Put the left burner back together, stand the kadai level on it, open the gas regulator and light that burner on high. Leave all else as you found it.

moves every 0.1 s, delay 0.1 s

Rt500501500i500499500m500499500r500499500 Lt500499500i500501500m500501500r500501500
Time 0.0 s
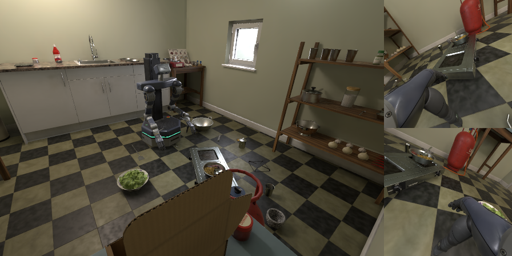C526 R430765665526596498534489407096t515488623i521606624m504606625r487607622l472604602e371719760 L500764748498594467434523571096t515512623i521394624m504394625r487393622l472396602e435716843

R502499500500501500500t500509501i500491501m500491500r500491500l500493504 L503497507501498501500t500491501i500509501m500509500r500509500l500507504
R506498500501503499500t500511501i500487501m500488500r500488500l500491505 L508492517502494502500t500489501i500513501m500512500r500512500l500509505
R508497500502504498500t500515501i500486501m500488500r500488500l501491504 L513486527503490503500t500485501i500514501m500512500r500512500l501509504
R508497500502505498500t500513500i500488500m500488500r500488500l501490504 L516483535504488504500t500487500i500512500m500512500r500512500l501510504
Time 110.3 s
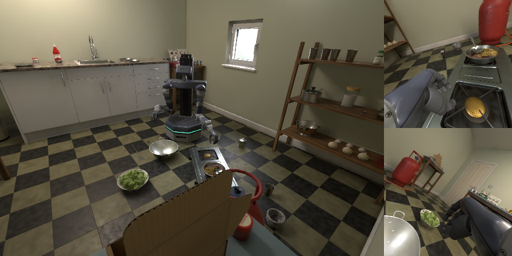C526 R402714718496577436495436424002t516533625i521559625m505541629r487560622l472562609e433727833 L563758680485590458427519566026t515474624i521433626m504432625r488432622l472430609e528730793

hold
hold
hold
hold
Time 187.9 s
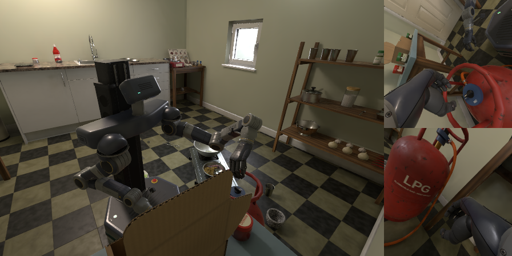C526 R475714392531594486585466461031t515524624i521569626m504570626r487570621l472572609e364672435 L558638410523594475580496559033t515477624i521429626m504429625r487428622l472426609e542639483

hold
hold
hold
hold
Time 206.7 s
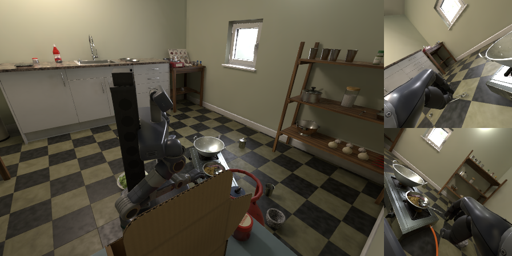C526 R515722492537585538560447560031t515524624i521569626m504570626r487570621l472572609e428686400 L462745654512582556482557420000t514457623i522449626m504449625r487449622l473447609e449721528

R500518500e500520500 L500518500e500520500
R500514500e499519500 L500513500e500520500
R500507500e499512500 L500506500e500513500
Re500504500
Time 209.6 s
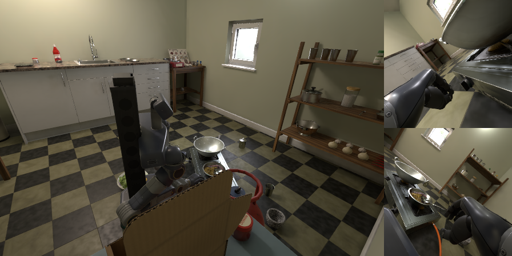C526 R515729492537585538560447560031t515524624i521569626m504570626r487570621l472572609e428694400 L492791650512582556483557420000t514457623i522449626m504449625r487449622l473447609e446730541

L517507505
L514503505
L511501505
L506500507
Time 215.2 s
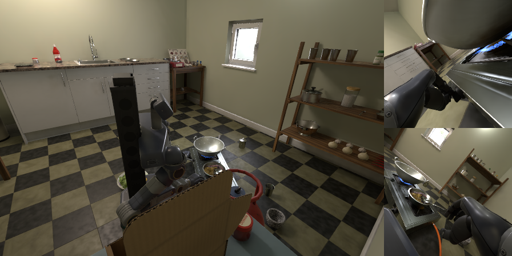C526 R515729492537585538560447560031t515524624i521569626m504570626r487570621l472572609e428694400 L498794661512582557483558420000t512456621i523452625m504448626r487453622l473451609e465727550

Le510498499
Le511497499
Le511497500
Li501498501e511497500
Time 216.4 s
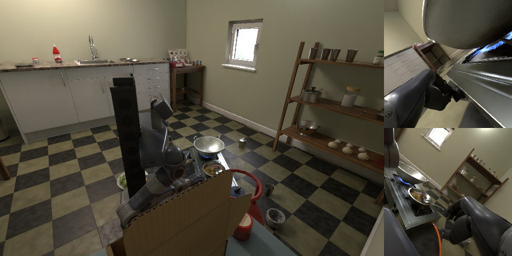C526 R515729492537585538560447560031t515524624i521569626m504570626r487570621l472572609e428693400 L498794661512582556483558420000t512456621i523449626m504447626r487451622l472450610e477723549

L490489499t500528501i500473501m501479499r499472501l501471499e493505488
L485489498t501519500m501485498r501484499l502479498
L480488497t501509500i498487498m500490499r501490498l501490498
L475487497t501503501i498496498l500496499
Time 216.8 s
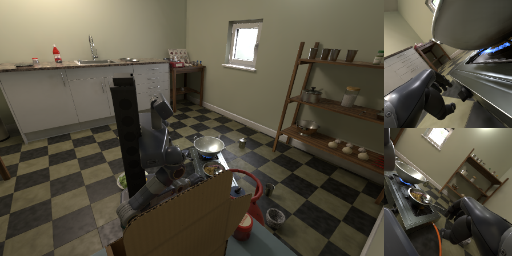C526 R515729492537585538560447560031t515524624i521569626m504570626r487570621l472572609e428694400 L493790660512582556483557420046t513485623i524422628m504425625r487424623l472420610e471726543

L471484496t501501501
L469480496
L469476496i500501499m500499500
L473479496t502499501i499501499
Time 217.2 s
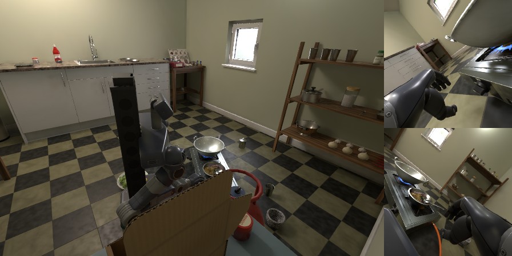C526 R515729492537585538560447560031t515524624i521569626m504570626r487570621l472572609e428694400 L480782658512582556483557420051t514487624i522420627m504421625r487420621l472418609e454730537

L481486496
L487489498t501499500
Re500499500 L490491499e494499497
L494495500
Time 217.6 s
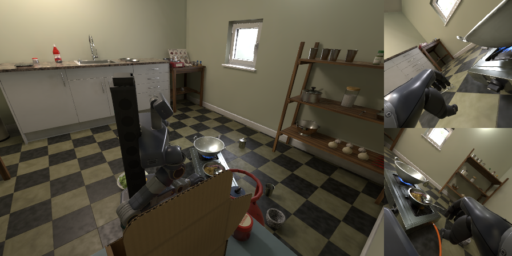C526 R515729492537585538560447560031t515524624i521569626m504570626r487570621l472572609e428692400 L472776657512582556483558420050t515485625i521421626m504421625r487420621l472418609e448728535

hold
hold
hold
hold
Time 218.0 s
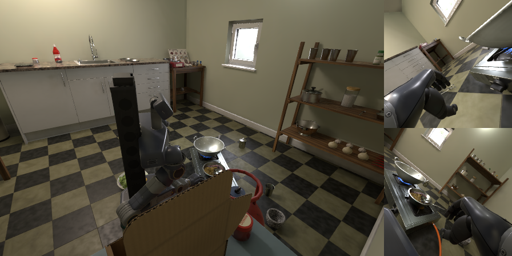C526 R515729492537585538560447560031t515524624i521569626m504570626r487570621l472572609e428693400 L471775657512582556483557420050t515485624i521421626m504421625r487420621l472418609e447729534

hold
hold
hold
hold
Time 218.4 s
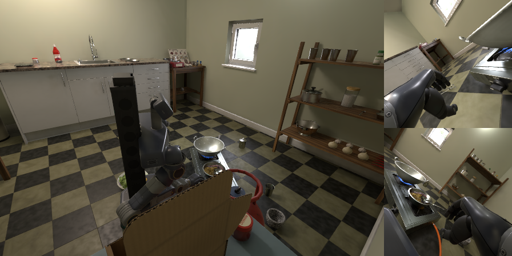C526 R515729492537585538560447560031t515524624i521569626m504570626r487570621l472572609e428693400 L471775657512582556483557420050t515485624i521421626m504421625r487420621l472418609e447729534

hold
hold
hold
hold
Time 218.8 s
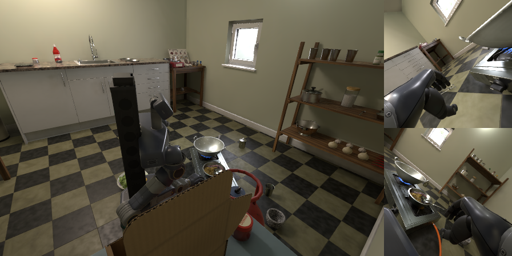C526 R515729492537585538560447560031t515524624i521569626m504570626r487570621l472572609e428693400 L471775657512582556483557420050t515485624i521421626m504421625r487420621l472418609e447729534

hold
hold
hold
hold
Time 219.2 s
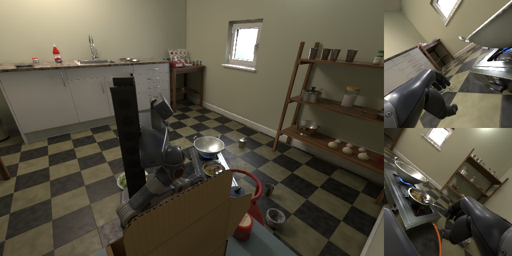C526 R515729492537585538560447560031t515524624i521569626m504570626r487570621l472572609e428693400 L471775657512582556483557420050t515485624i521421626m504421625r487420621l472418609e447729534

hold
hold
hold
hold
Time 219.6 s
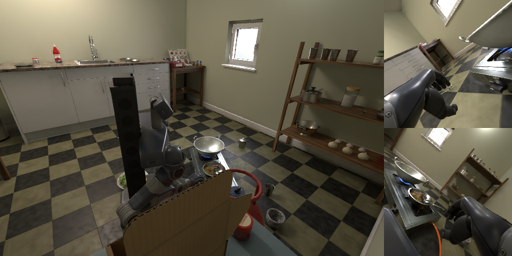C526 R515729492537585538560447560031t515524624i521569626m504570626r487570621l472572609e428693400 L471775657512582556483557420050t515485624i521421626m504421625r487420621l472418609e447729534

hold
hold
hold
hold
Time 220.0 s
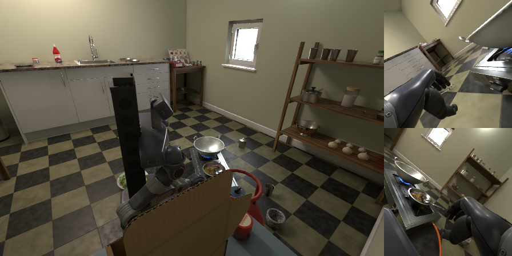C526 R515729492537585538560447560031t515524624i521569626m504570626r487570621l472572609e428693400 L471775657512582556483557420050t515485624i521421626m504421625r487420621l472418609e447729534

hold
hold
hold
hold
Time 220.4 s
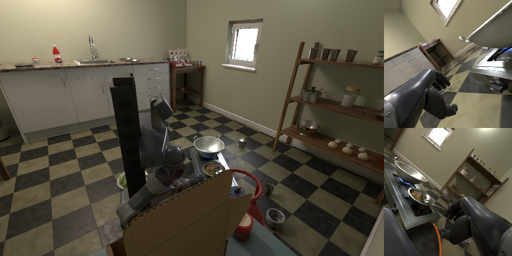C526 R515729492537585538560447560031t515524624i521569626m504570626r487570621l472572609e428693400 L471775657512582556483557420050t515485624i521421626m504421625r487420621l472418609e447729534

hold
hold
hold
hold
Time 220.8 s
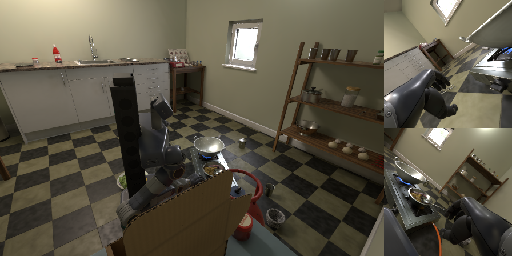C526 R515729492537585538560447560031t515524624i521569626m504570626r487570621l472572609e428693400 L471775657512582556483557420050t515485624i521421626m504421625r487420621l472418609e447729534

hold
hold
hold
hold
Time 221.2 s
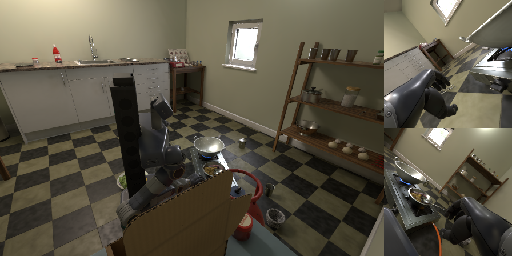C526 R515729492537585538560447560031t515524624i521569626m504570626r487570621l472572609e428693400 L471775657512582556483557420050t515485624i521421626m504421625r487420621l472418609e447729534

hold
hold
hold
hold
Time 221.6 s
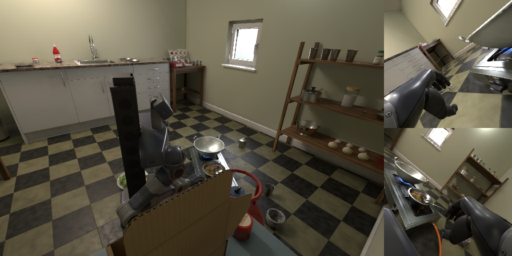C526 R515729492537585538560447560031t515524624i521569626m504570626r487570621l472572609e428693400 L471775657512582556483557420050t515485624i521421626m504421625r487420621l472418609e447729534

hold
hold
hold
hold
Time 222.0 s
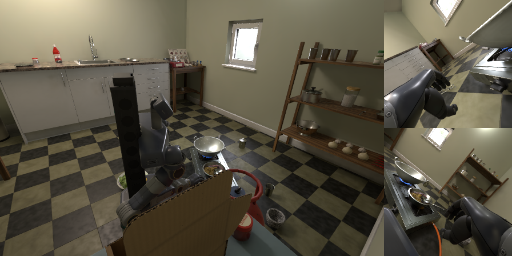C526 R515729492537585538560447560031t515524624i521569626m504570626r487570621l472572609e428693400 L471775657512582556483557420050t515485624i521421626m504421625r487420621l472418609e447729534

hold
hold
hold
hold
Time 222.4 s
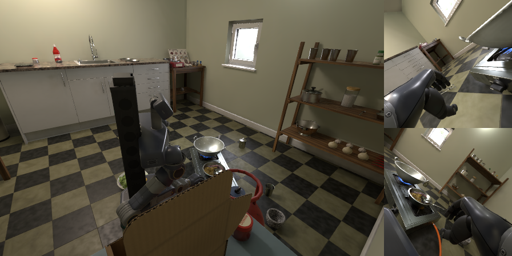C526 R515729492537585538560447560031t515524624i521569626m504570626r487570621l472572609e428693400 L471775657512582556483557420050t515485624i521421626m504421625r487420621l472418609e447729534

hold
hold
hold
hold
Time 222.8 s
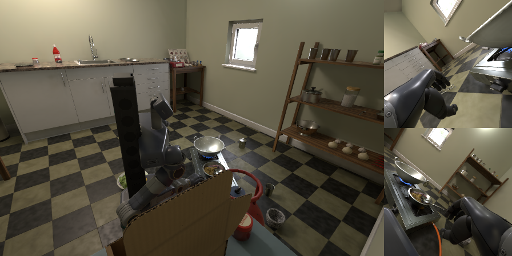C526 R515729492537585538560447560031t515524624i521569626m504570626r487570621l472572609e428693400 L471775657512582556483557420050t515485624i521421626m504421625r487420621l472418609e447729534

hold
hold
hold
hold
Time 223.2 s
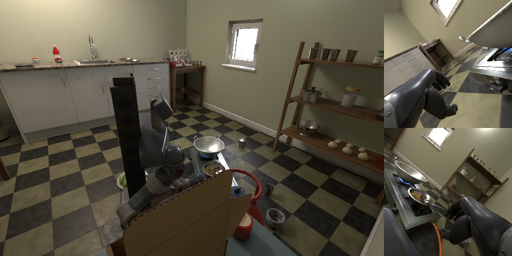C526 R515729492537585538560447560031t515524624i521569626m504570626r487570621l472572609e428693400 L471775657512582556483557420050t515485624i521421626m504421625r487420621l472418609e447729534

hold
hold
hold
hold
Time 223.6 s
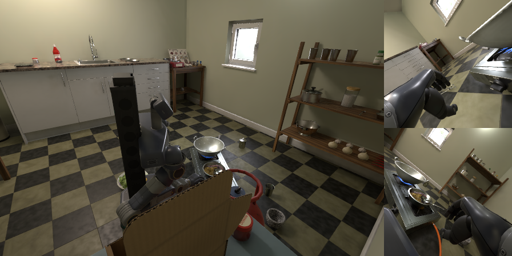C526 R515729492537585538560447560031t515524624i521569626m504570626r487570621l472572609e428693400 L471775657512582556483557420050t515485624i521421626m504421625r487420621l472418609e447729534

hold
hold
hold
hold
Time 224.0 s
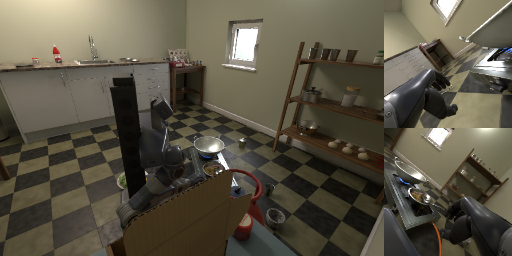C526 R515729492537585538560447560031t515524624i521569626m504570626r487570621l472572609e428693400 L471775657512582556483557420050t515485624i521421626m504421625r487420621l472418609e447729534

hold
hold
hold
hold
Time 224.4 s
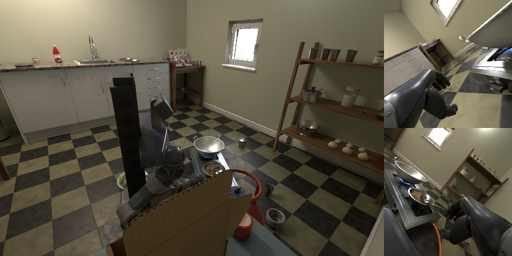C526 R515729492537585538560447560031t515524624i521569626m504570626r487570621l472572609e428693400 L471775657512582556483557420050t515485624i521421626m504421625r487420621l472418609e447729534

hold
hold
hold
hold
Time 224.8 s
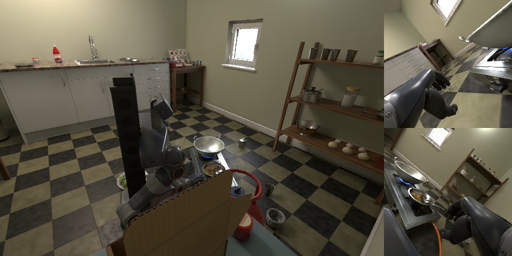C526 R515729492537585538560447560031t515524624i521569626m504570626r487570621l472572609e428693400 L471775657512582556483557420050t515485624i521421626m504421625r487420621l472418609e447729534

hold
hold
hold
hold
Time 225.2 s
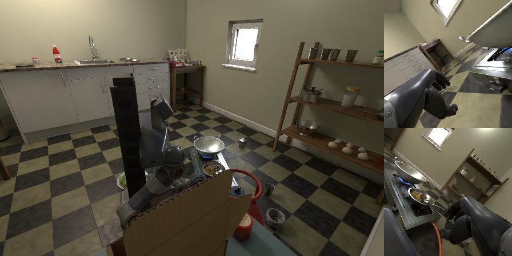C526 R515729492537585538560447560031t515524624i521569626m504570626r487570621l472572609e428693400 L471775657512582556483557420050t515485624i521421626m504421625r487420621l472418609e447729534

hold
hold
hold
hold
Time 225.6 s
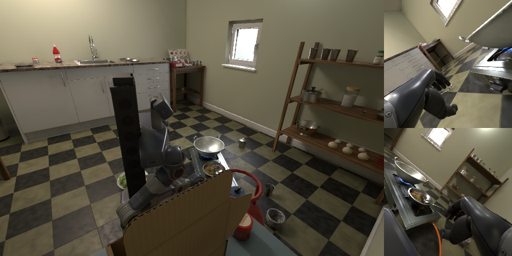C526 R515729492537585538560447560031t515524624i521569626m504570626r487570621l472572609e428693400 L471775657512582556483557420050t515485624i521421626m504421625r487420621l472418609e447729534

hold
hold
hold
hold
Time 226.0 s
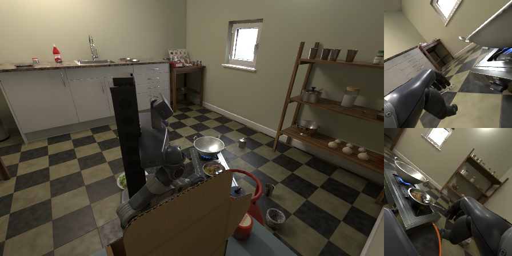C526 R515729492537585538560447560031t515524624i521569626m504570626r487570621l472572609e428693400 L471775657512582556483557420050t515485624i521421626m504421625r487420621l472418609e447729534

hold
hold
hold
hold
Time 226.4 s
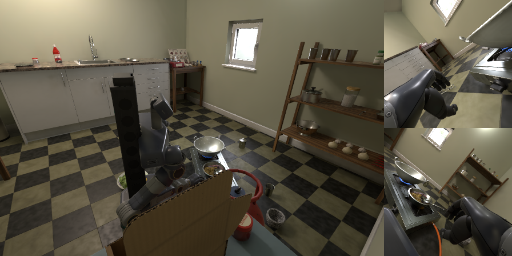C526 R515729492537585538560447560031t515524624i521569626m504570626r487570621l472572609e428693400 L471775657512582556483557420050t515485624i521421626m504421625r487420621l472418609e447729534

hold
hold
hold
hold
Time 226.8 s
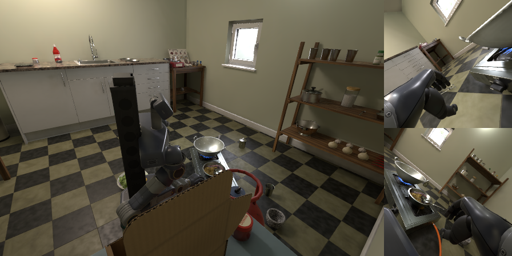C526 R515729492537585538560447560031t515524624i521569626m504570626r487570621l472572609e428693400 L471775657512582556483557420050t515485624i521421626m504421625r487420621l472418609e447729534

hold
hold
hold
hold
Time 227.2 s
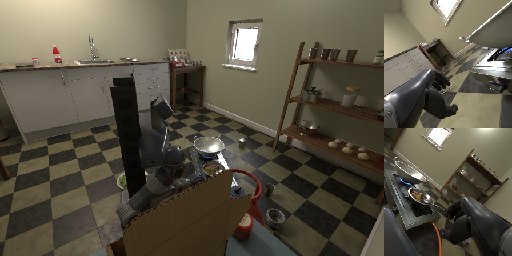C526 R515729492537585538560447560031t515524624i521569626m504570626r487570621l472572609e428693400 L471775657512582556483557420050t515485624i521421626m504421625r487420621l472418609e447729534

done
